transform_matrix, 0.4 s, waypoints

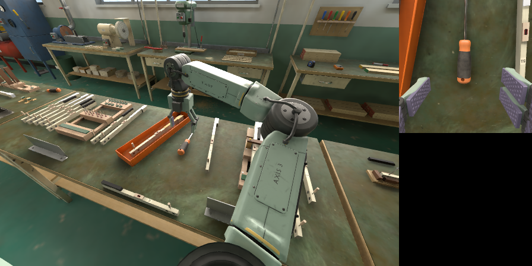R 685 268 143, 0 1 -100, 5 -100 -1, 90. Base. Camera 235 29 539, 71 26 -66, 34 -94 0
matrix: 0.999 0.049 0.003 0.685 0.049 -0.999 0.006 0.268 0.003 -0.005 -1.000 0.143; gripper: 0.090
base: 0.000 0.000 0.000

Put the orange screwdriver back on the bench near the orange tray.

matrix: 0.999 0.048 0.001 0.684 0.048 -0.999 0.004 0.268 0.001 -0.004 -1.000 0.169
